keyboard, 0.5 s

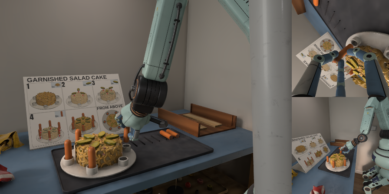R -56 242 714, -27 62 74, -70 41 -59, 24, tips 0 -14 149, 24 14 147, -14 11 146. Base. Camera 352, 0 19 98, 100 -1 0

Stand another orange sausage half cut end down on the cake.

> a2 f11 i1 q3 l4 x15
